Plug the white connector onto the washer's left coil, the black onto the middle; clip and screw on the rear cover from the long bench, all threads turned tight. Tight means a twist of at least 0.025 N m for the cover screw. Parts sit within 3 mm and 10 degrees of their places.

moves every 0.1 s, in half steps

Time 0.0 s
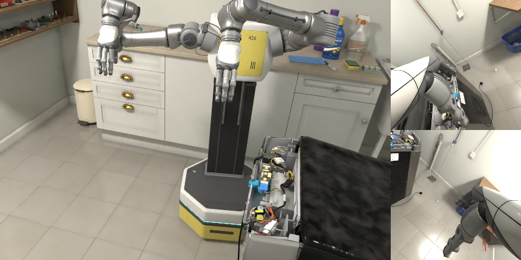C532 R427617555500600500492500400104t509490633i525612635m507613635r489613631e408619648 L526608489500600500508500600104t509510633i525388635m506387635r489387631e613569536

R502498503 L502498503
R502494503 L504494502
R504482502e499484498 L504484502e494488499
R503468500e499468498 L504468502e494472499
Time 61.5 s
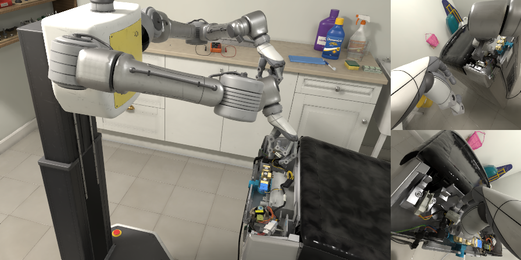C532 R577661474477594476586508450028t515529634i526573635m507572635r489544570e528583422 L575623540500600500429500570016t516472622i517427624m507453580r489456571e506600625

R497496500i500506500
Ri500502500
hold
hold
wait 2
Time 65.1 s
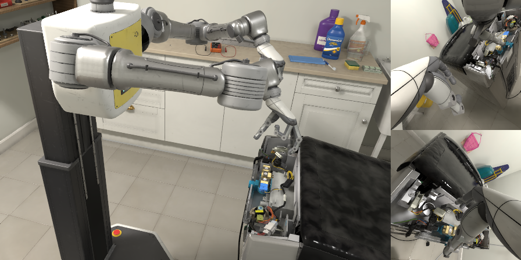C532 R573647474476594476586509449104t509490633i525611635m506609635r489544571e529575419 L575623540500600500429500570016t516472622i517427624m507453580r489456571e507600625

Rt501504501i500499500m500496501
R500500500498502501500t501507501i500496500m500490500
R500502500498504504500t502510501i500493500m500487500
R500504503499508506500t502510500i500494499m500489500e502498520
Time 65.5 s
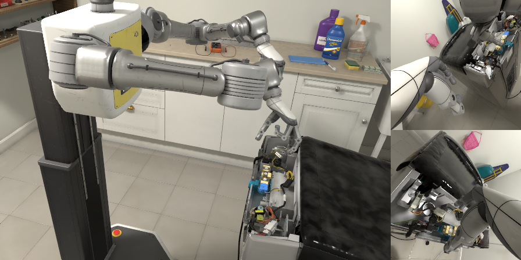C532 R573647475474593476585510448091t510497634i525605637m507602635r489544571e529575420 L575623540500600500429500570016t516472622i517427624m507453580r489456571e507600625

R501504502499508506500t502510500m500495500e504490527
R501504502497508507500t501504500i500495499m500495500e502490528
R501502502497508507500t501504500e503488532
R501506502497510507500t501503500i501496500
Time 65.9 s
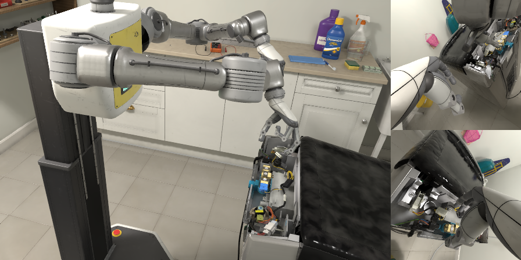C532 R573649475468592476581513443075t511505634i525598636m507594635r489544571e529572425 L575623540500600500429500570016t516472622i517427624m507453580r489456571e506600625

R503502500497510507500i501496500
R500506503497508507500t500509500i500495500m500495500r500500499
R501504502499508506500t500501500i500499500m501500500r500499500
R501504502499508506500t500503500i500498500m500499500e502502530
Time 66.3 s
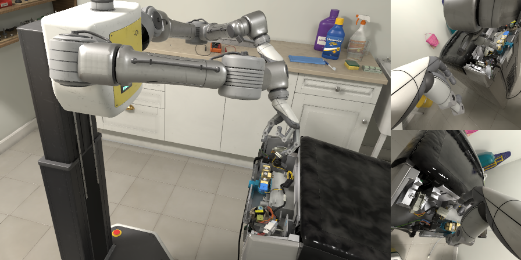C532 R574650476462589477576516437065t512511634i526593636m507591635r489544571e529574430 L575623540500600500429500570016t516472622i517427624m507453580r489456571e506600625

R501504502497508507500t499497500i500501500m500503500
R501504502496508505500i500499500e499496533
R500506503497508507500i500501500
R501504502499508506500
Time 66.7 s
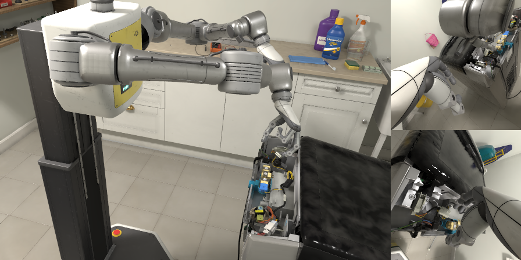C532 R575651477456587478571519432069t512509634i526594636m507594635r489543571e529573435 L575623540500600500429500570016t516472622i517427624m507453580r489456571e506600625

R502506503498506504500
R501512504498504501500r500501500
R501516509
R502520510500500500500i500499500e496514532
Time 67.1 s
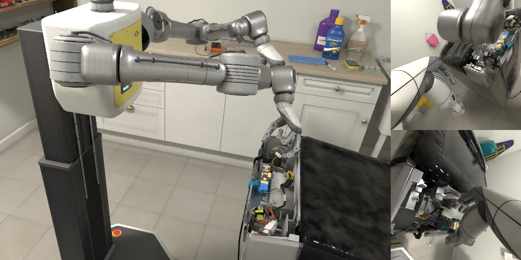C532 R576654478453586479568519430069t512509634i526594636m507594635r489544571e529576440 L575623540500600500429500570016t516472622i517427624m507453580r489456571e506600625

R501522509e495516528
R500518510
R500514507
R498508504
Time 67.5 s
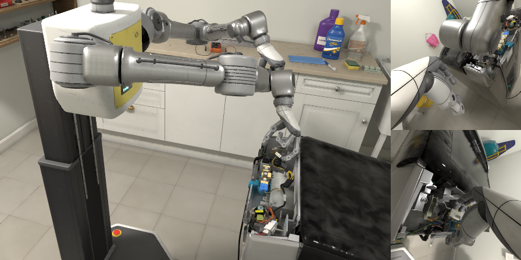C532 R577658481453586478568520430069t512509634i526593636m507594635r489544571e528579444 L575623540500600500429500570016t516472622i517427624m507453580r489456571e507600625

hold
hold
hold
R499498496t500501500i500499500m500498500
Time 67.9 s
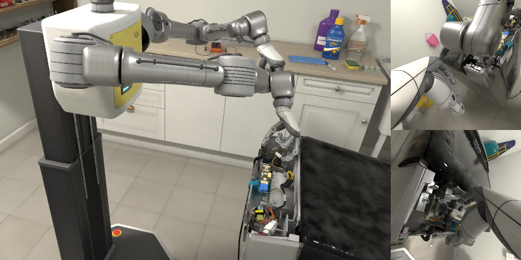C532 R576659481453586478568520430069t512509634i526593636m507594635r489544571e528579444 L575623540500600500429500570016t516472622i517427624m507453580r489456571e507600625

R501498494t501504500i500495500m500495500
R500498493502500499500t501508500i500492500m500492500
R498498494t502510500i500490500m500490500
R500498493503500500500t502510500i500489500m500489500
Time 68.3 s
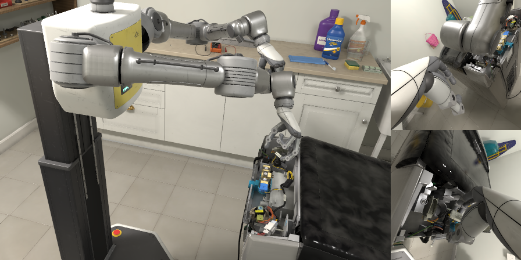C532 R577659480453586479568520430051t513517634i526584636m507585635r489544571e528579443 L575623540500600500429500570016t516472622i517427624m507453580r489456571e507600625

R501500494504498499500t502510500i500489500m500489500
R501500494t501508500i500495500m500495500
R498498494t500503500i500496500m500496500
R500498493502500499500t500499500i500499500m500499500
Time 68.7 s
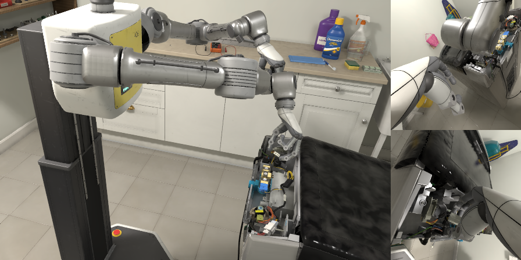C532 R578659479454586480569521431035t514525634i526576636m507576635r489544571e528579442 L575623540500600500429500570016t516472622i517427624m507453580r489456571e507600625

R500498493t500508498i499493499m500494499r500500499
R500498493503500500500t500501500i500499500m500499500r500499500
R498498494t500506499i500497499m500497499
R498500494503498500500t500498501i500503501m500502501
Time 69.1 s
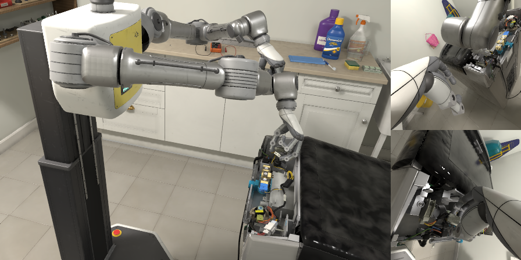C532 R579659478454587481569522431028t515529634i526573635m507573635r489543571e528579440 L575623540500600500429500570016t516472622i517427624m507453580r489456571e507600625

R501500494i500502500
R501498494503500498500
R499498496
hold
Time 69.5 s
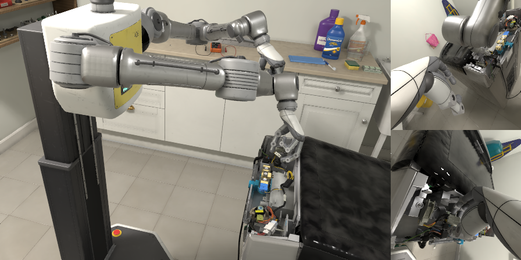C532 R579660478454587483570523432032t515527634i525575635m507575636r489543571e529579438 L575623540500600500429500570016t516472622i517427624m507453580r489456571e507600625

hold
hold
R499500498498496504500
R500500500497494510500
R498502501496494512500r500501500
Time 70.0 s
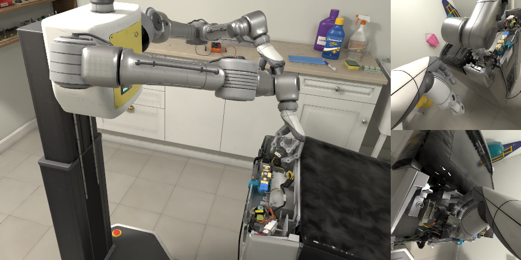C532 R580660477452586480570524433032t515527634i525575635m507575636r489543571e528580441 L575623540500600500429500570016t516472622i517427624m507453580r489456571e507600625

R498502504497494510500
hold
R499500498500498503500
hold
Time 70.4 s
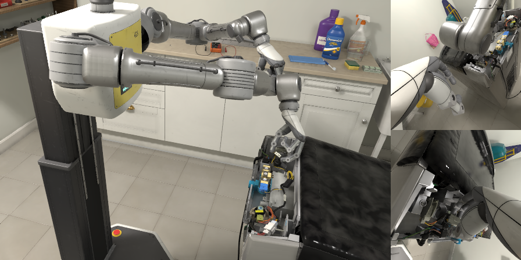C532 R579660478449583478571526435031t515527634i525575635m506574636r489544571e528581444 L575623540500600500429500570016t516472622i517427624m507453580r489456571e507600625

Rm501502500
Rt500502500i500499500m501498500
Rt501505500i500496500m500495500
Rt501505500m500495500
Rt501505500i500496500m500495500
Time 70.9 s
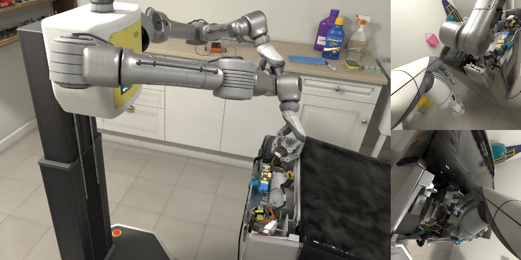C532 R580660478449583478571526435024t515531634i525571635m507570636r489544571e528581444 L575623540500600500429500570016t516472622i517427624m507453580r489456571e507600625

Rt501504500i500496500m500495500
Rt500500499i500496500m500495500
Ri500496500m500500499
Ri500495500
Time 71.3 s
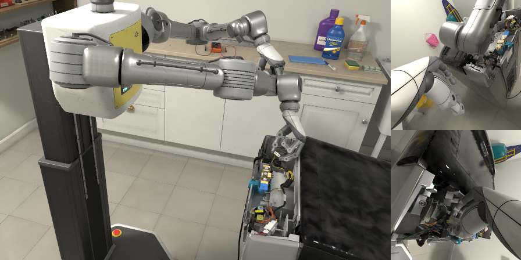C532 R580660478448583478571527435020t515530634i525567635m507566636r489544571e528581444 L575623540500600500429500570016t516472622i517427624m507453580r489456571e507600625

Ri500495500
R496498498t501507499i500497499m500495499
Rt502523493i498490496m499487496r500500497
Rt504535486i497484493m499482492
